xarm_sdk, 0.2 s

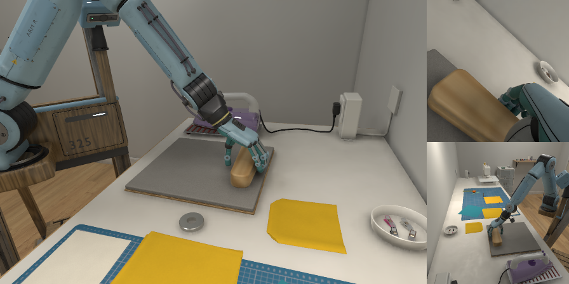R 498 498 43, 0 0 -100, 65 76 0, 75, tips 15 2 124, 21 92 125, 4 92 125, -12 93 121, -27 92 108. Camera 1050 135 412, -82 40 -42, 46 89 -5
arm.set_servo_cartesian([498.0, 497.5, 43.4, -180.0, -0.1, 139.4])
arm.set_gripper_position(665)
arm.move_thumb(15.3, 1.8, 124.3)
arm.move_index(21.0, 91.7, 125.4)
arm.move_middle(4.0, 91.9, 125.2)
arm.move_ring(-12.4, 92.7, 121.4)
arm.move_little(-27.3, 91.8, 108.0)

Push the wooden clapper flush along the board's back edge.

arm.set_servo_cartesian([497.2, 511.5, 44.3, -180.4, 0.4, 134.9])
arm.set_gripper_position(666)
arm.move_thumb(15.3, 1.7, 124.3)
arm.move_index(21.0, 91.5, 125.4)
arm.move_middle(3.9, 92.1, 125.2)
arm.move_ring(-12.4, 92.5, 121.4)
arm.move_little(-27.3, 91.2, 108.1)
